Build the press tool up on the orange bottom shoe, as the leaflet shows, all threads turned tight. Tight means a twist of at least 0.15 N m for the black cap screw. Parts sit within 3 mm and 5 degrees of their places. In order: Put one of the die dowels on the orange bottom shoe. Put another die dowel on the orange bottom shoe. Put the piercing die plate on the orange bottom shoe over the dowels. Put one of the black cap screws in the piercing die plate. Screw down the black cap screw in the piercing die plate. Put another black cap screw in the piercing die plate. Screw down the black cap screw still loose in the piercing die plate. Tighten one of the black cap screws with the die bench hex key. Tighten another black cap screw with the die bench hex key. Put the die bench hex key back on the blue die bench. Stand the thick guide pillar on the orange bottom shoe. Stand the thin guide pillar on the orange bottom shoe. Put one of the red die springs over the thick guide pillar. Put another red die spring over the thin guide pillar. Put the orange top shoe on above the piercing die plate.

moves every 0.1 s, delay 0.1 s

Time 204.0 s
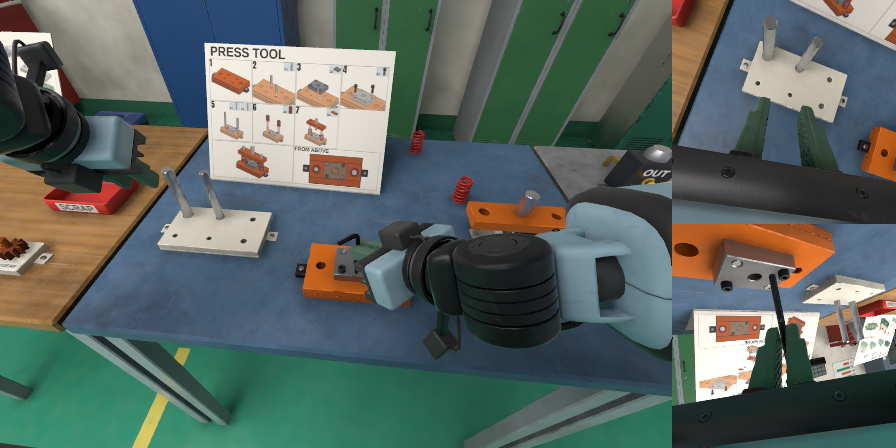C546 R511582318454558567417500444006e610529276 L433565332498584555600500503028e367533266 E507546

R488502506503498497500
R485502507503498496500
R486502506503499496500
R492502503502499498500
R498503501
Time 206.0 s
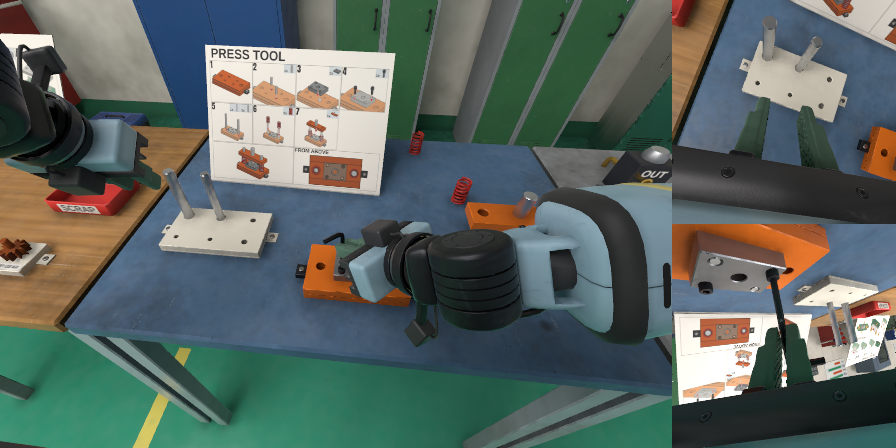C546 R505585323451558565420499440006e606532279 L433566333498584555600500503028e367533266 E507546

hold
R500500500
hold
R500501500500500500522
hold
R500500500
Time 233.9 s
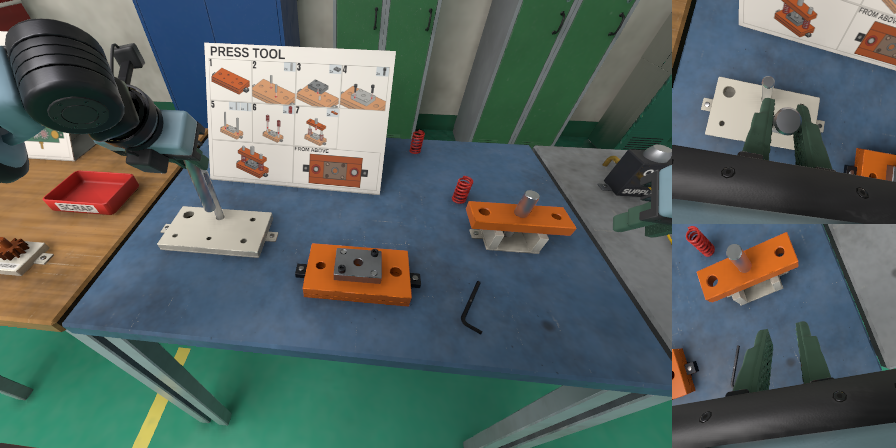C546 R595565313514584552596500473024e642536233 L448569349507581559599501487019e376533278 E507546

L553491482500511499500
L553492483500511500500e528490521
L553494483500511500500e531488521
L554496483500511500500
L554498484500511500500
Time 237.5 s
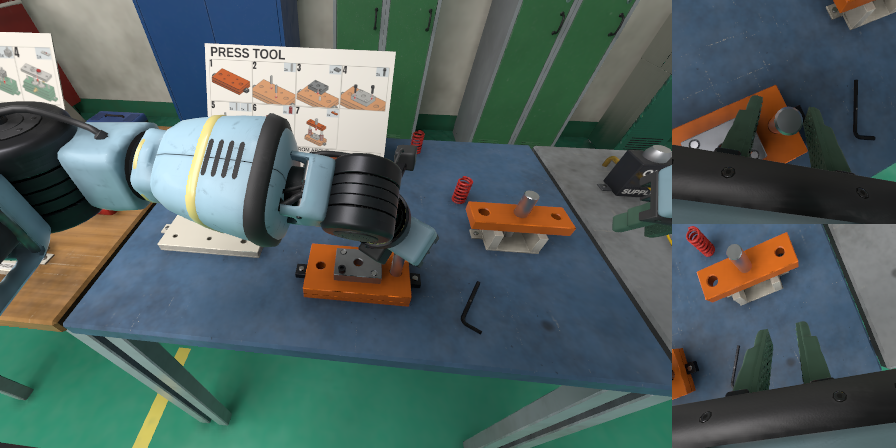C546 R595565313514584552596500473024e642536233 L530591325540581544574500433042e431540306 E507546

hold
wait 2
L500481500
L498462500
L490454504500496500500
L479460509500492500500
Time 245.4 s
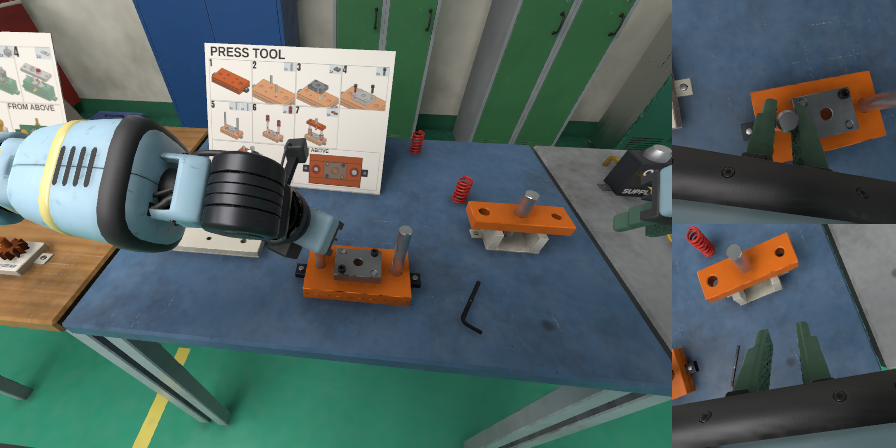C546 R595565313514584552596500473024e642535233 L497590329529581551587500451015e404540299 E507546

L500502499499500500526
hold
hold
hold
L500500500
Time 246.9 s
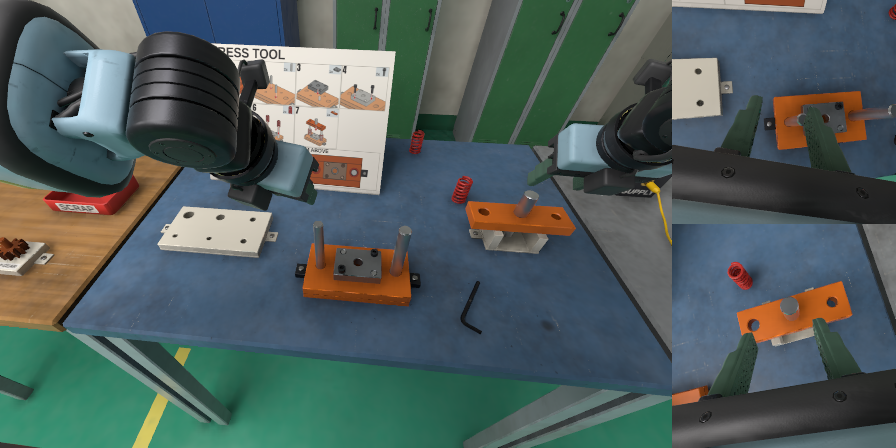C546 R586570343510581557598500482054e631536256 L485567330521582554593499464041e397527294 E507546

R484522550503495500500 L449490503499489500500
R485522550504495500500 L449492503499489500500
R485525549504496500500 L448496502499489501500
R485528545504496499500 L448499503499489501500
R488529535503496499500e475513519 L448502503499489500500
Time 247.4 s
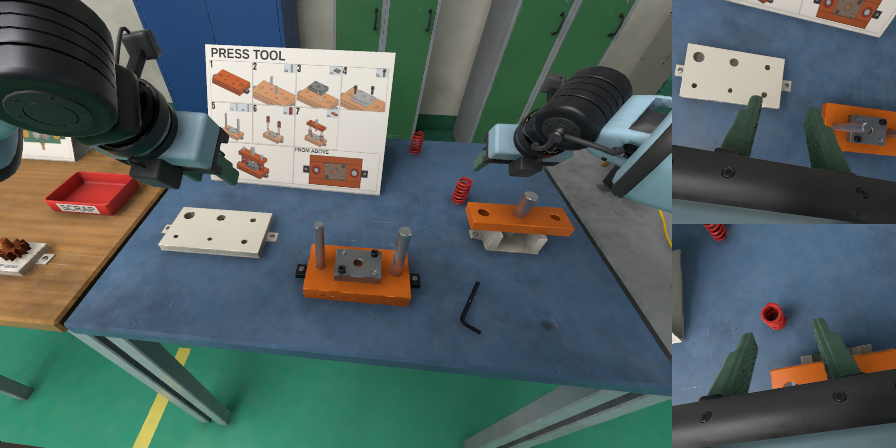C546 R578582370506579562599501490054e616543272 L458562331509583555599500484041e379528281 E507546

R492527524502497500500 L450505502499489500500e477506471
R497516512502498500500 L458507501499490501500e480506475
L469508501499493501500
L484507501499496500500
L495503501
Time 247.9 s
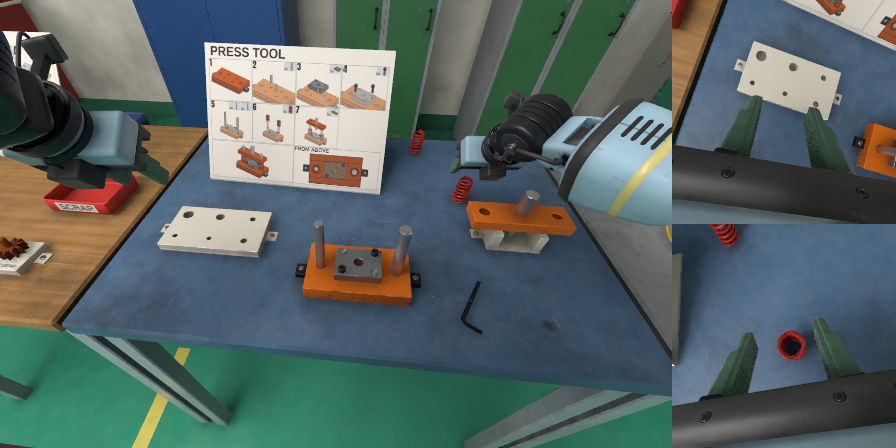C546 R574592381503576564600500494054e608547278 L434564332499584555600500502041e368532267 E507546

hold
hold
R501510501
R502519501
R501525500
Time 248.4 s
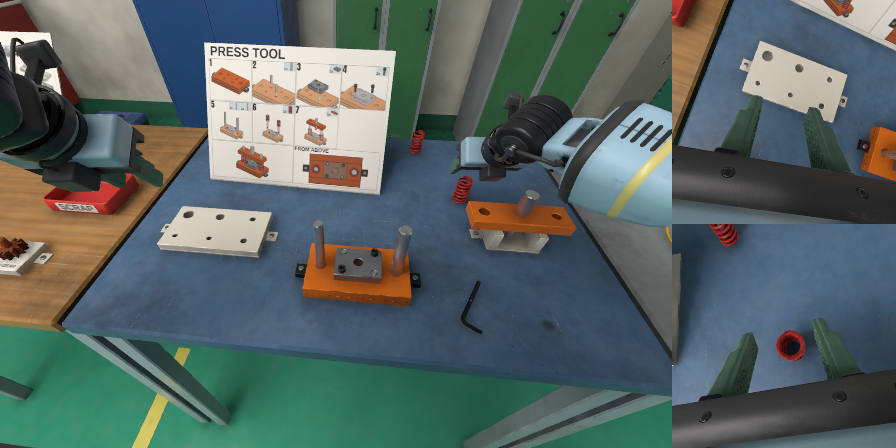C546 R574592381503576565600500494054e608548278 L433564332499584554600500503041e367532266 E507546

R501523500500500501500
R500515500
hold
hold
R500500500500500500460
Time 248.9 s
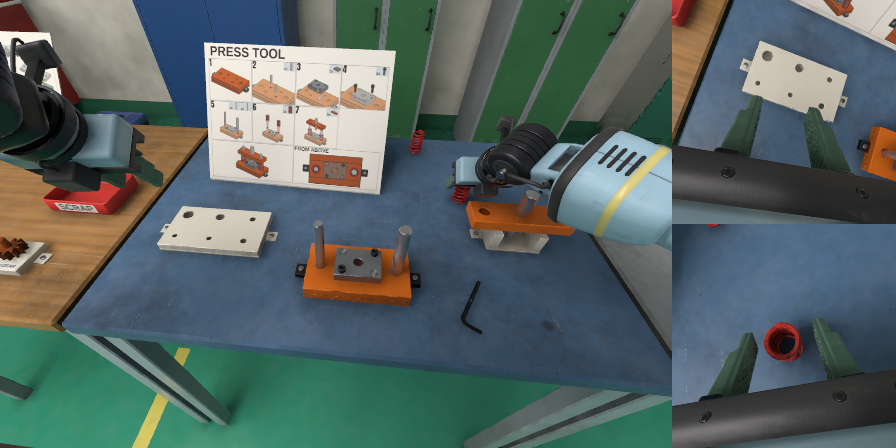C546 R575602381503576564600501494054e608552278 L433564332499584554600500503041e367532266 E507546

R500500500500500500460
R500500500500500500460
R500500500500500500467
hold
hold
R495481495500498500500
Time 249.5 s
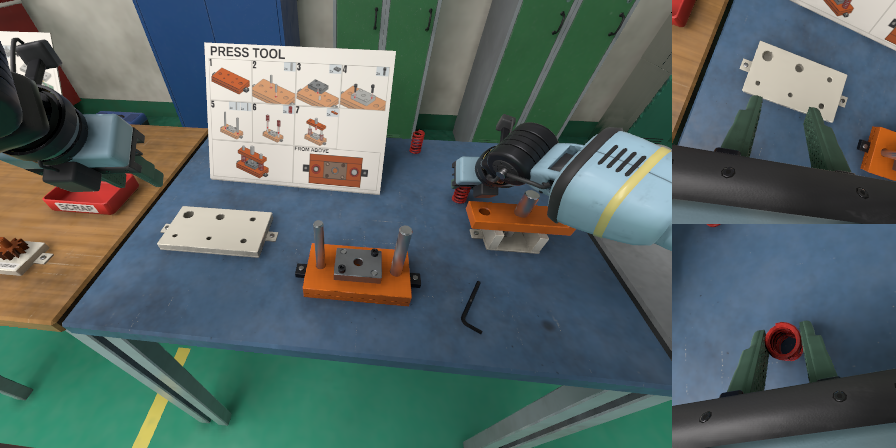C546 R575602381503576564600501494031e608552278 L433564332499584554600500503041e367532266 E507546

R490462488500495500500
R484454480500494500500e513476493
R478460474499494500500e512478492
R474464470500494500500e512481491
R472469466500494500500
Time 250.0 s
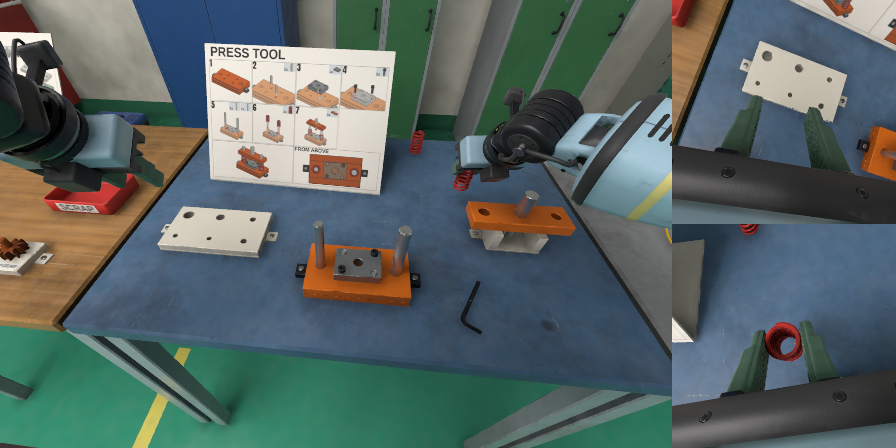C546 R568586374498576565600501502031e613544275 L433565333499584554600500503041e367532266 E507546

R470471464499494500500
R469474463499494500500
R468476462500494500500
R467478462500494500500
R467482461499494500500e498485500
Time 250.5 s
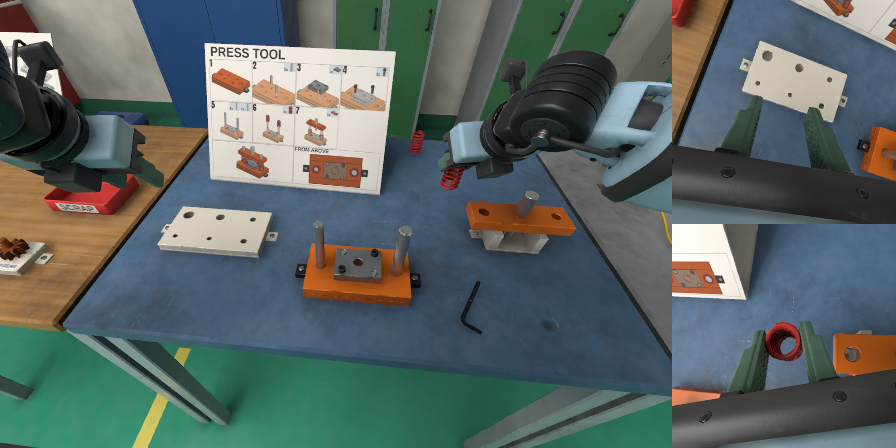C546 R552570354491576564599501514031e617537272 L433565332499584554600500503041e367532266 E507546

R466484460499494500500
R466488459500494500500
R466494460500494500500
R472503467500495500500
R480510476499496500500
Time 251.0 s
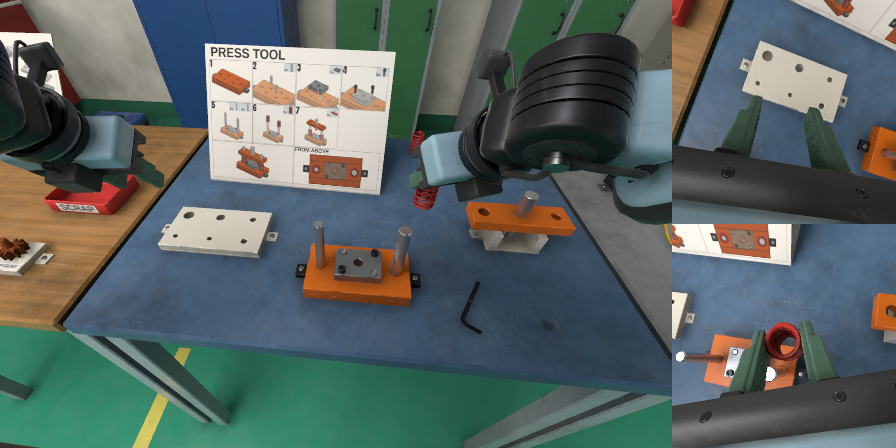C546 R534563333484576563597500524031e614532273 L433565333499584554600500503041e367532266 E507546

R490509488
R497503497
hold
hold
R500506500500499501500e503500498
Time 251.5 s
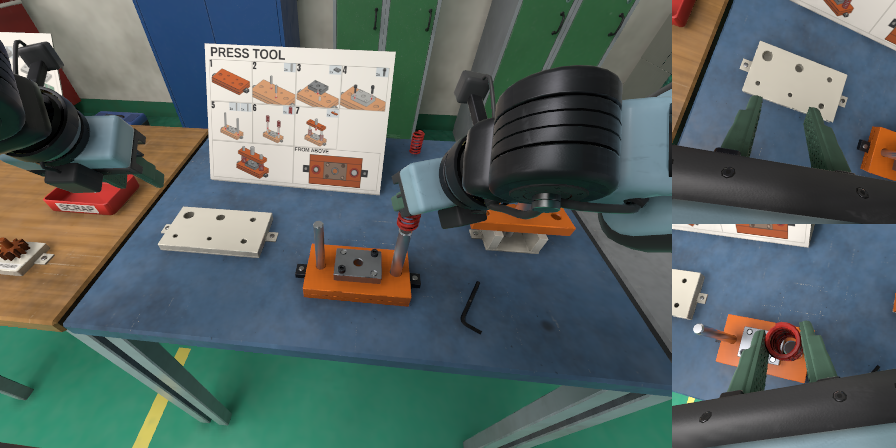C546 R528566327482577562596501528031e612533275 L433565333499584554600500503041e367532266 E507546

R500511499
R501512499
R500513500501500500500
R500523500
R500531500
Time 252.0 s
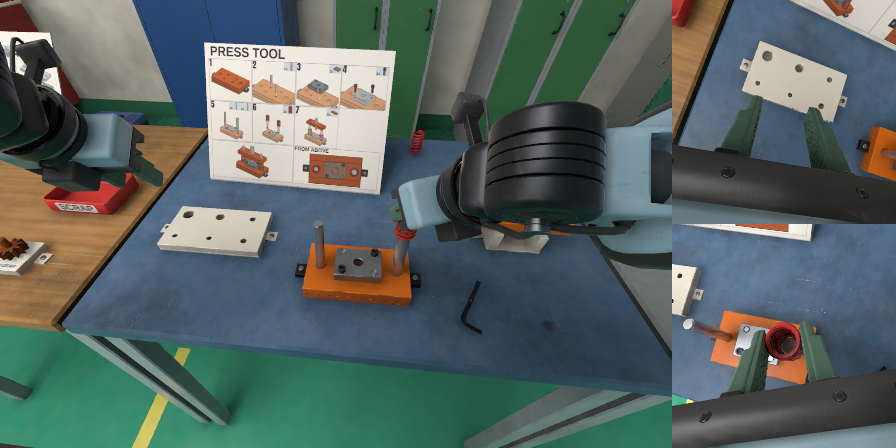C546 R528571327481576562596501529031e613534274 L433564332499584554600500503041e367532266 E507546

R500535500
R499536499e499519501
R499534499e500518500
R499530499e499516500
R500522500
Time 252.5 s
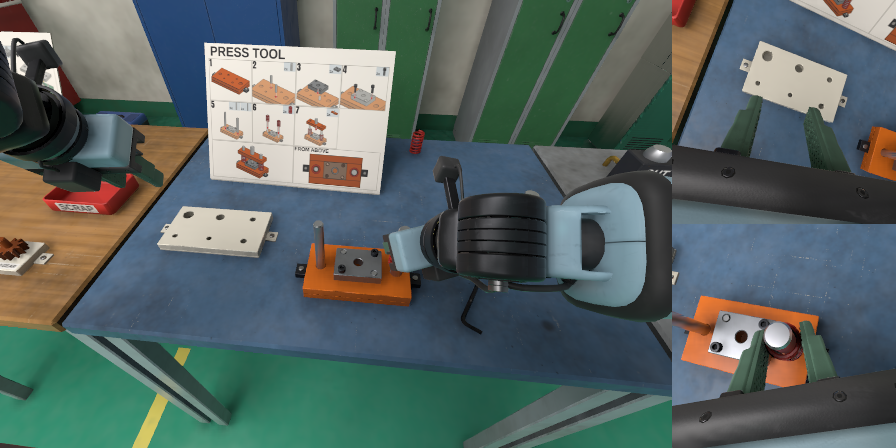C546 R528591327481576562596501528031e613545275 L433564332499584554600500503041e367532266 E507546

R500512500
R500505500
hold
hold
R499502500499500500523
hold
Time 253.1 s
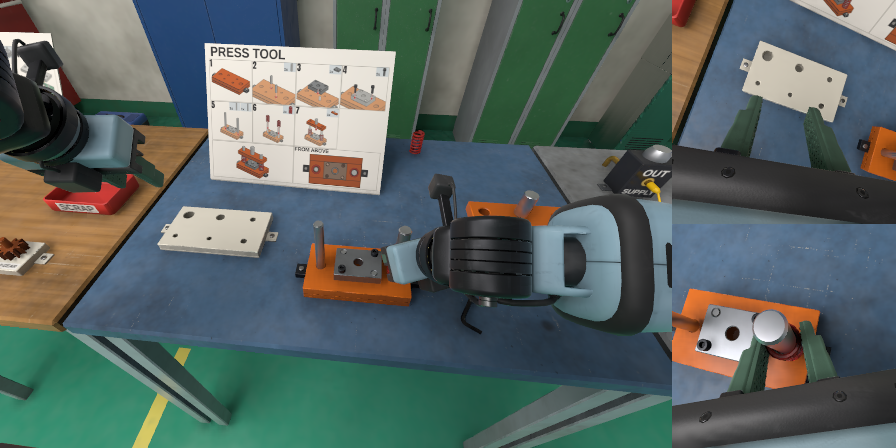C546 R528596327481576563596500529031e613548275 L433565332499584554600500503041e367532266 E507546

R500501500
hold
hold
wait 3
R500499500
hold
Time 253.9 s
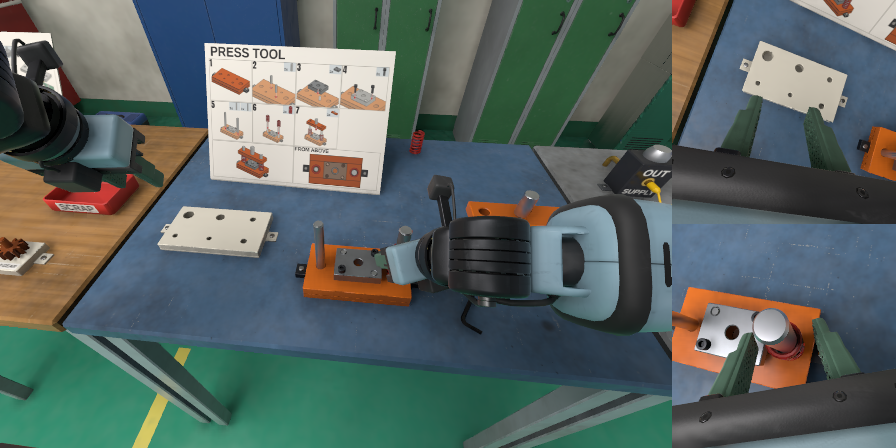C546 R528596327481576562596501529054e613549275 L433565332499584554600500503041e367532266 E507546

hold
hold
R501484501
R501467501
R500460500e501476500
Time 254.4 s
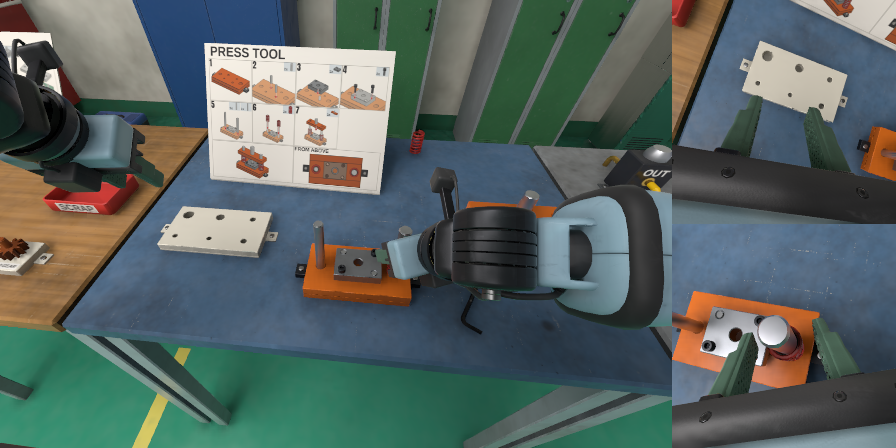C546 R528591327481576562596501528054e613547275 L433565332499584554600500503041e367532266 E507546

R500461501e500475500
R504462508500502500500e500476499
R510465517500504500500
R516475529500505500500
R522489539499505499500
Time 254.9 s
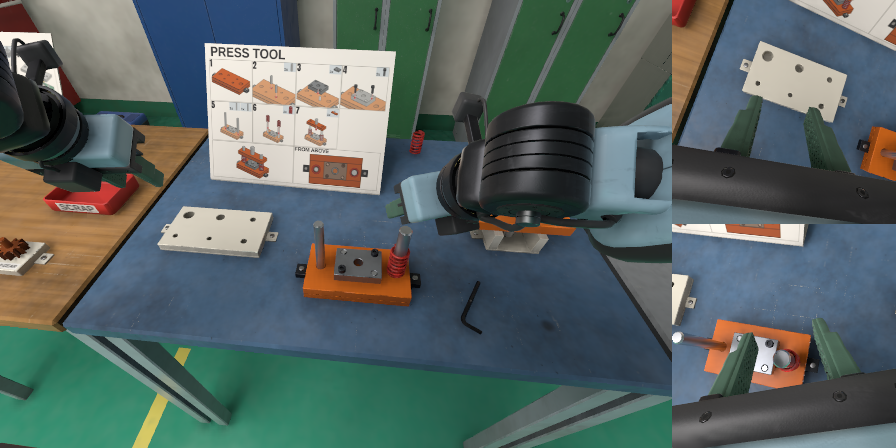C546 R531571332483576563597501525054e613535274 L433565332499584554600500503041e367532266 E507546

R524500544500506499500
R524508543500506500500
R524513542500505500500e497507503
R524515542501505500500e494506505
R523518542501505500500
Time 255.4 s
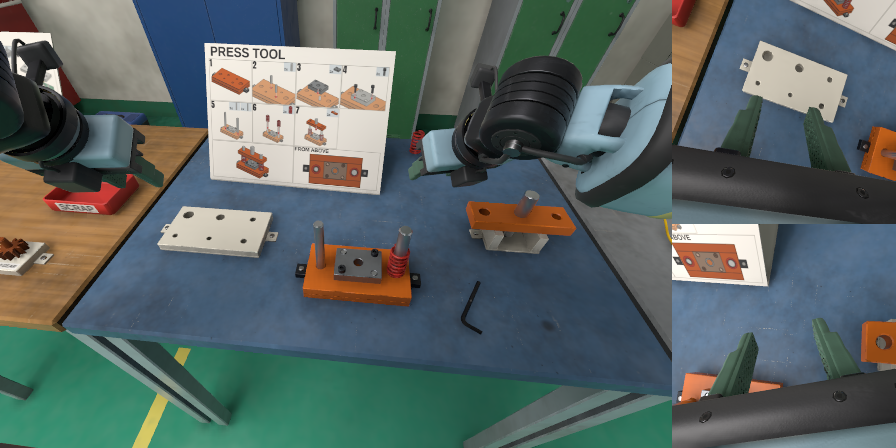C546 R544573354490577563599501515054e612537275 L433564332499584554600500503041e367532266 E507546

R522521541500505500500
R522523539500506499500
R520524537501506499500
R517524531501505500500
R512521522501503500500
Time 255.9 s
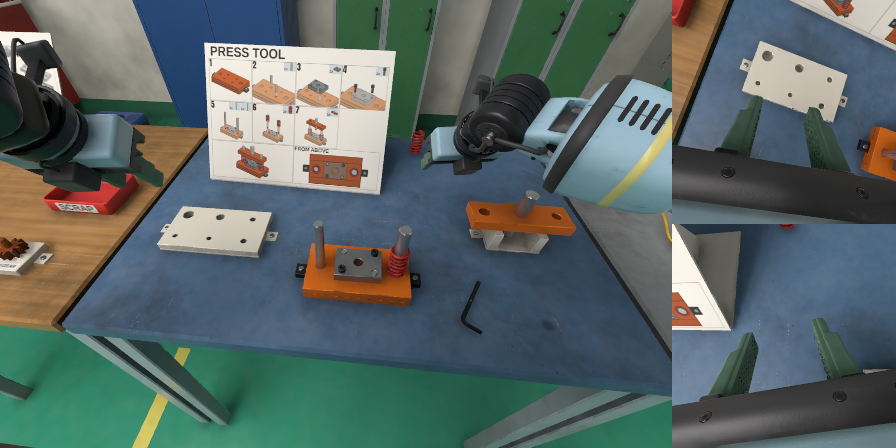C546 R556584375497577564600500505054e606542279 L433564332499584554600500503041e367532266 E507546

R506512512
hold
R500500500
hold
hold
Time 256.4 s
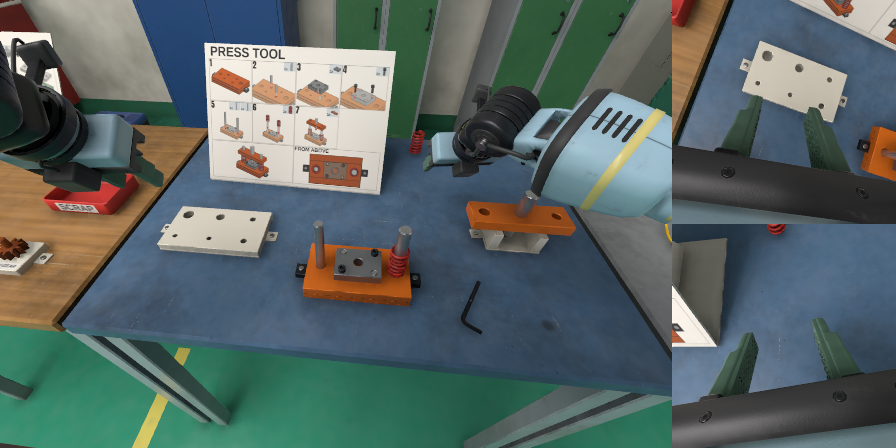C546 R558589380498577564600500503054e603546281 L433564332499584554600500503041e367532266 E507546

hold
B503500500
B513502500
B527504500
B540506500
B550508500
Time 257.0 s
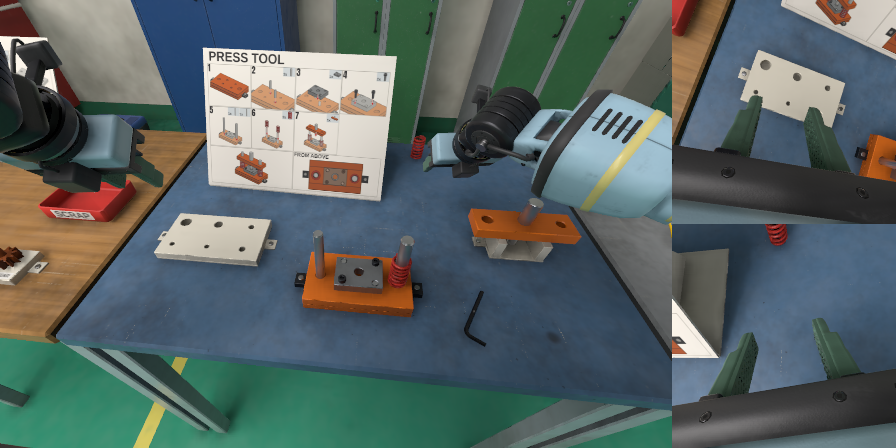C546 R558588380498576565600500503054e603546280 L433564333499584555600500503041e367532265 E507546

B557509500
B560509500
B559509500
B555508500
B547507500
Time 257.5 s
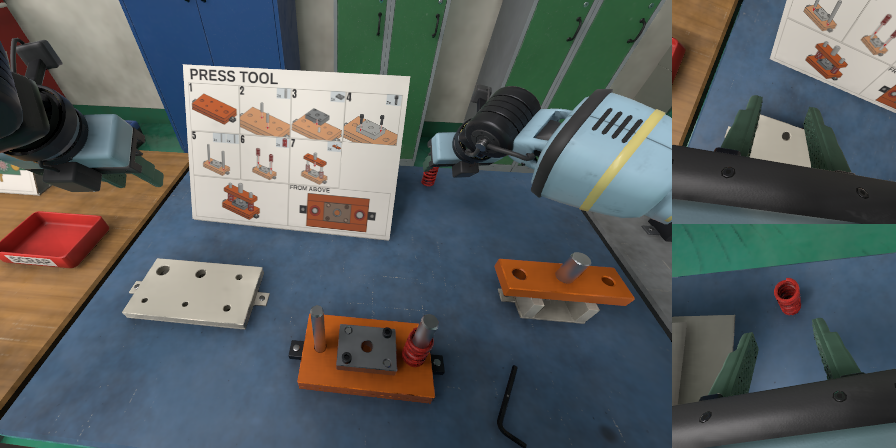C546 R558589380498577564600500503054e603546281 L433565332499584554600500503041e367532265 E507546

B536505500
B523503500
hold
hold
hold
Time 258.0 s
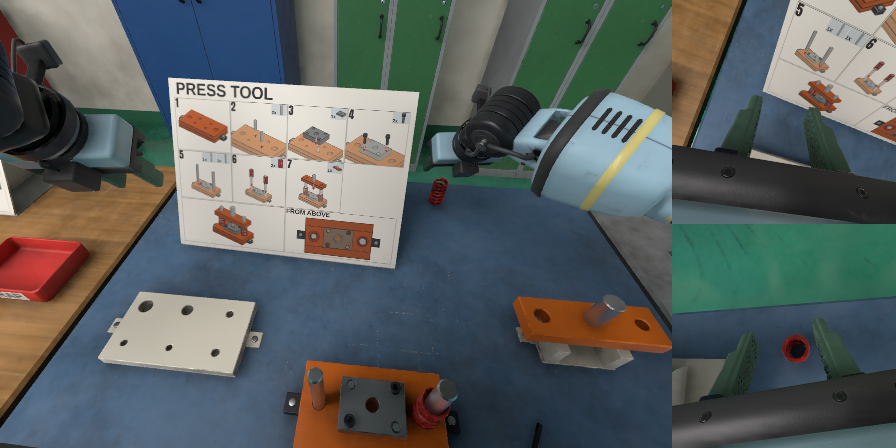C546 R558589379498577564600500503054e603546280 L433565332499584554600500503041e367532265 E507546

hold
hold
hold
hold
hold
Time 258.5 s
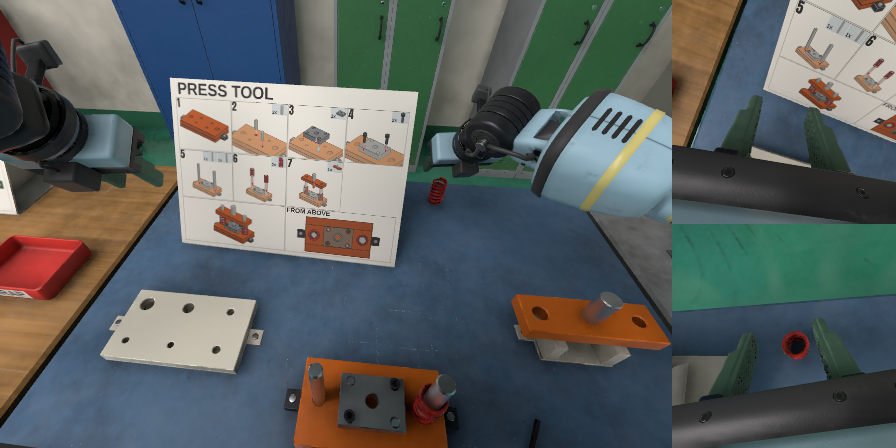C546 R558589380498577564600500503054e603546281 L433564332499584554600500503041e367532266 E507546

hold
hold
R502508501
R504515501
R505520502
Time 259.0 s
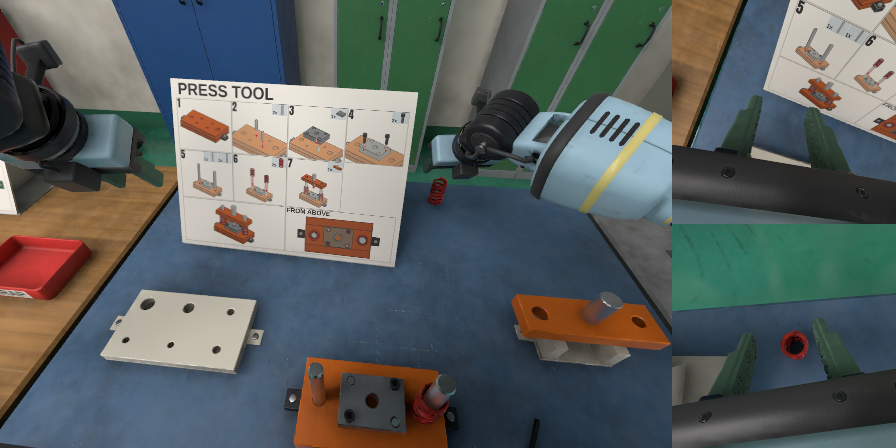C546 R559590380498577564600500503054e603546281 L433564332499584554600500503041e367532266 E507546

R504521501
R501522500
R500520500
R500513500
R500505500
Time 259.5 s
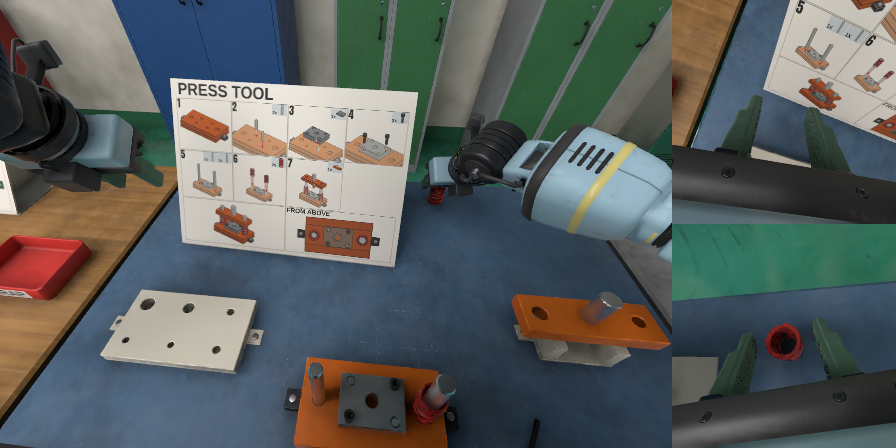C546 R560602380498577564600500503054e603552281 L433564332499584554600500503041e367532266 E507546

hold
R500500500500500500460
R500500500500500500460
R500500500500500500460
R500500500500500500463
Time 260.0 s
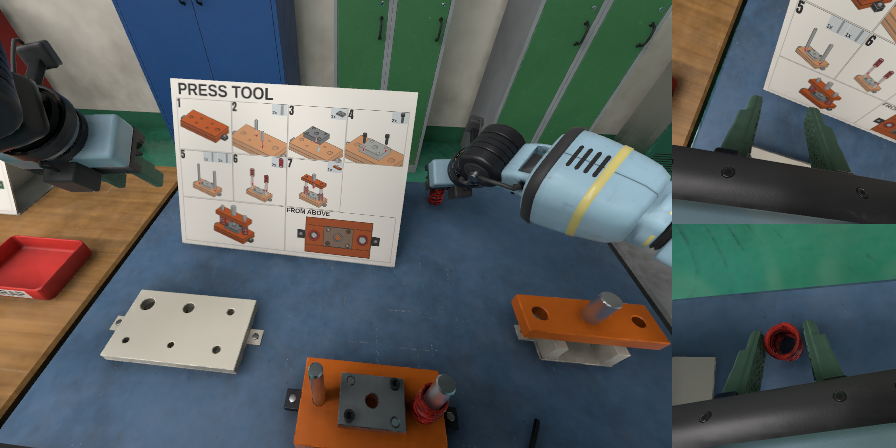C546 R560602380498577564600500503031e602553281 L433564332499584554600500503041e367532266 E507546

hold
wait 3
R500485500
R500473500
R500477500
hold
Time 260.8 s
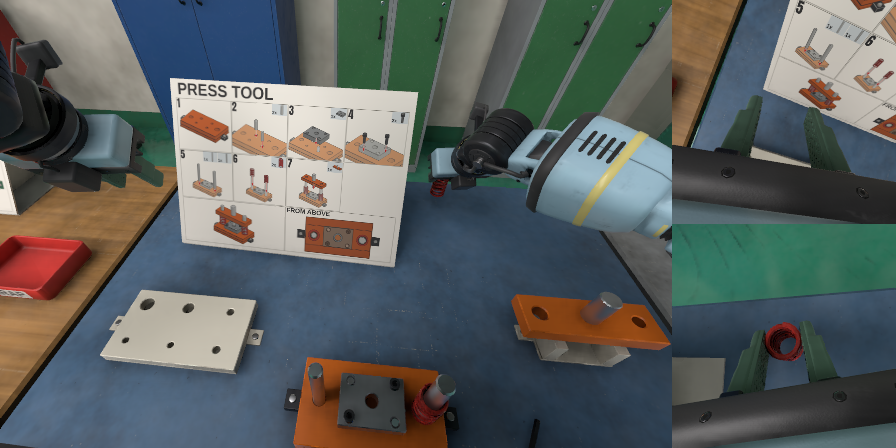C546 R560595380498577564600500503031e603550281 L433564332499584554600500503041e367532266 E507546

hold
hold
B496499500
B487498500
B473496500
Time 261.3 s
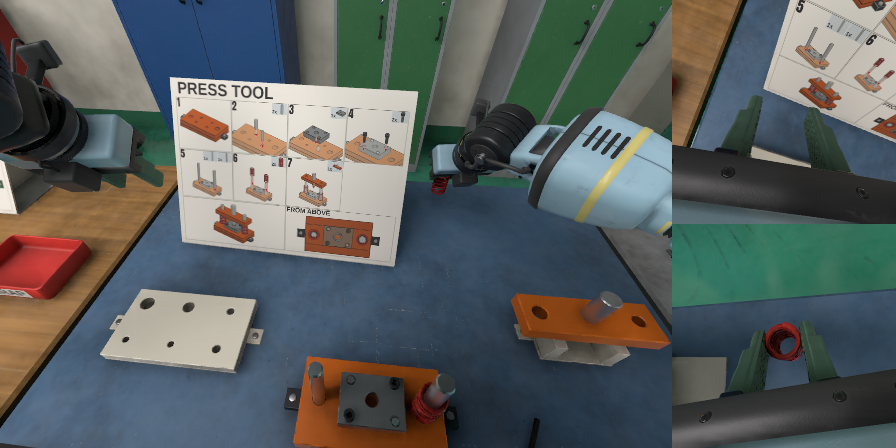C546 R560595380498577564600500503031e603549280 L433565332499584554600500503041e367532265 E507546

B459493500
B448491501
B442490501
B440490501
B442490500
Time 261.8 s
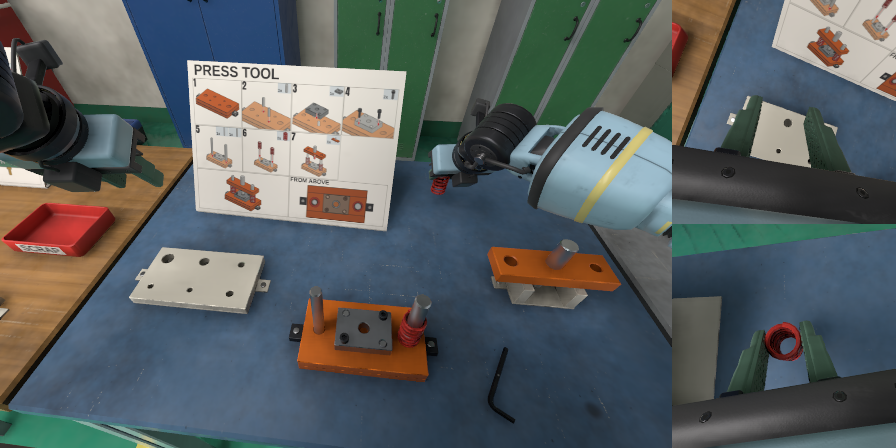C546 R560595380498577564600500503031e603549284 L433564332499584554600500503041e367532269 E507546

B447491500
R500500501 B455493500
B467495501
B481497501
hold
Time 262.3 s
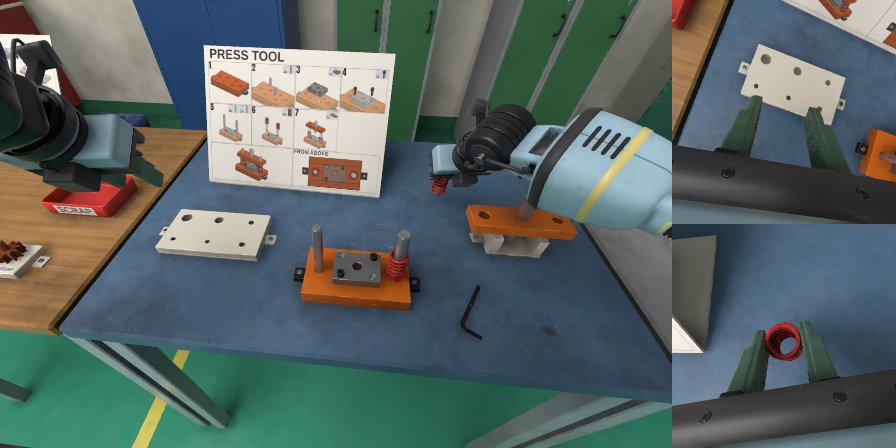C546 R560594381498576565600500503031e603549283 L433564333499584555600500503041e367532268 E507546

hold
hold
hold
hold
hold
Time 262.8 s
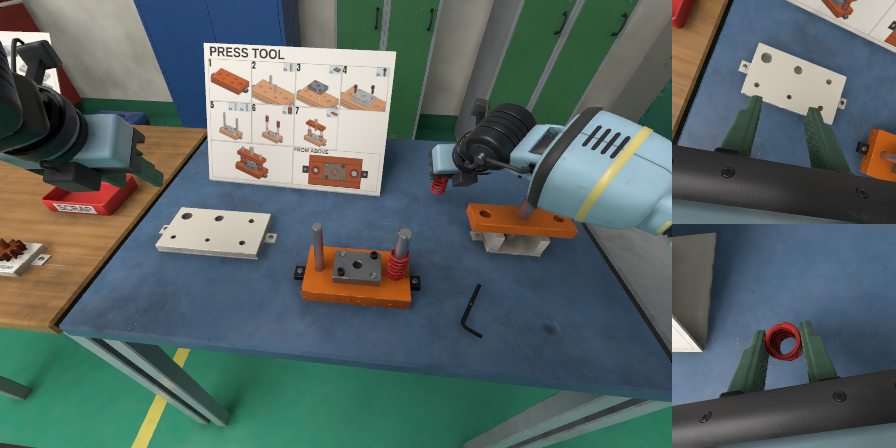C546 R560595380498577564600500503031e603549281 L433564332499584554600500503041e367532266 E507546

hold
hold
hold
R490484491500497500500
R478469483500493500500
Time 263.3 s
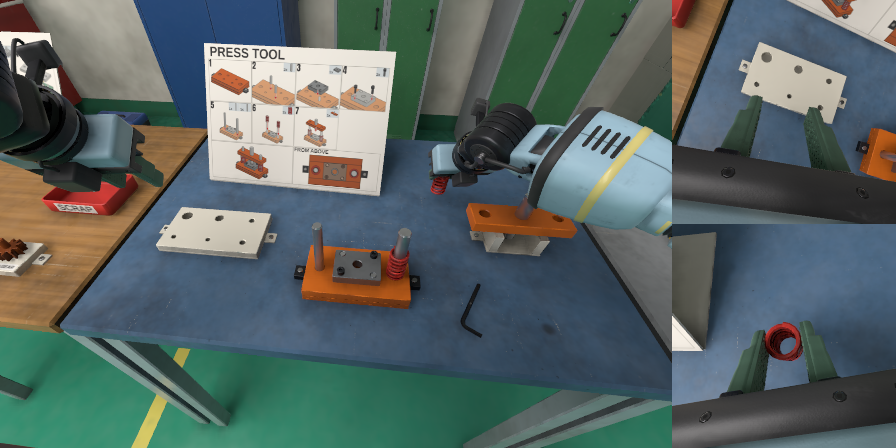C546 R560594380498577564600500503031e603549281 L433564332499584554600500503041e367532266 E507546

R468465475500492500500
R464473471500492500500
R460477469500491500500
R459480468499491500500
R458481467499491500500e496487502
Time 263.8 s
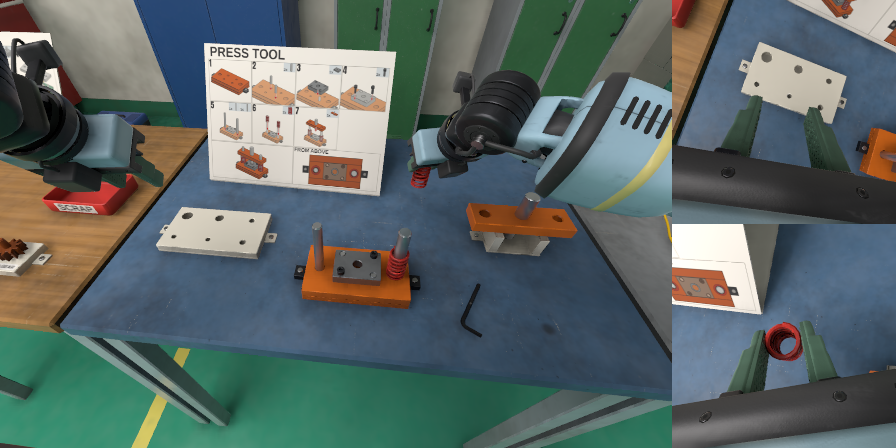C546 R541579366488576564598500519031e605543280 L433564332499584554600500503041e367532266 E507546

R458483466500491500500e492487504
R458484466500492500500
R458485467500492500500
R458486466500491500500
R457487466500491500500
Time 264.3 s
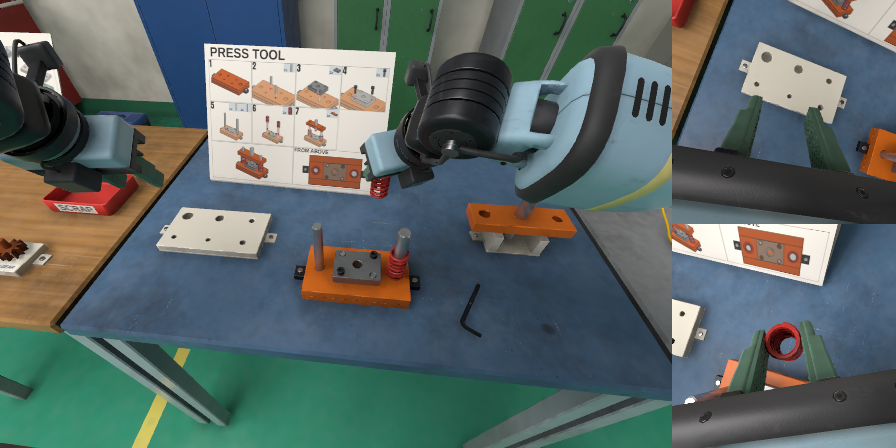C546 R518570348478576561594500534031e601537282 L433565332499584554600500503041e367532266 E507546

R457489466499491500500e480490508
R458491466499492500500e478490508
R464495471500493500500e480495507
R472499477500494500500e485497505
R485501488
